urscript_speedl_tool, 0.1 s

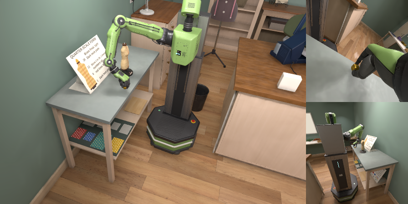R -146 991 1358, 6 100 -1, 94 -6 -34, 11, tips 15 28 124, 16 63 125, 7 44 64, -10 42 57. Base. Camera 1811, 4 64 77, 100 -6 0

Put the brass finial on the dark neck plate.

speedl(in_tool([0.018, -0.001, 0.022, 0.01, 0.02, -0.24]), a=5)
rq_move(255)
set_thumb([0.000, 0.000, 0.000])
set_index([0.000, 0.000, 0.000])
set_middle([0.000, 0.000, 0.000])
set_ring([0.000, 0.000, 0.000])
set_base([0.000, 0.000, 0.00])
